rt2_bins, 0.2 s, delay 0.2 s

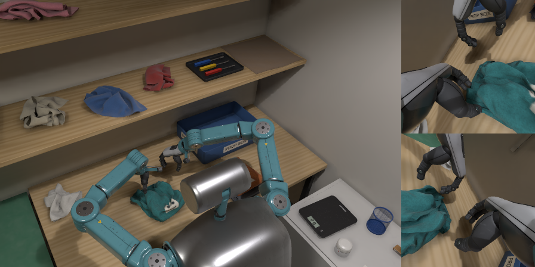R 578 -69 122, 0 0 -100, 82 57 0, 51, tips 15 14 124, 21 80 125, 4 80 126. L 548 76 102, -23 7 -97, -89 39 24, 51, tips 15 -14 124, 21 -79 126, 4 -80 126. Base. Camera -443 471 1311, 63 -43 -65, -53 -85 4

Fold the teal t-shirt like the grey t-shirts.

0 127 126 128 128 128 125 119 128 128 128 128 128 128 128 128 128 128 126 124 129 130 129 120 128 128 128 128 128 128 128 128 128 128 128 128
